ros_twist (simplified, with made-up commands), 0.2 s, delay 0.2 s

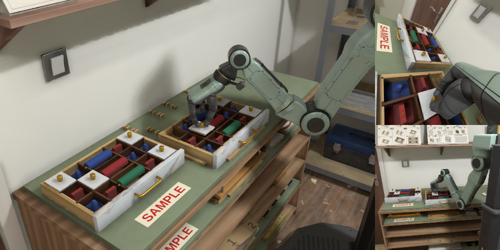R 609 90 99, 1 -1 -100, 95 32 0, 3, tips 20 39 148, 22 69 150, 8 54 76, -13 51 67. Base. Camera 392 1222 777, 20 -84 -51, -97 -23 -1

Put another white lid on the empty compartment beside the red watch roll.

twist: {linear: {x: 0.001, y: -0.001, z: -0.022}, angular: {x: 0.00, y: 0.00, z: 0.00}}
gripper: {position: 0.000}
thumb: {thumb_x: 0.000, thumb_y: 0.000, thumb_z: 0.000}
index: {index_x: 0.000, index_y: 0.000, index_z: 0.000}
middle: {middle_x: 0.000, middle_y: 0.000, middle_z: 0.000}
ring: {ring_x: 0.000, ring_y: 0.000, ring_z: 0.000}
cmd_vel: {linear: {x: 0.000, y: 0.000}, angular: {z: 0.00}}
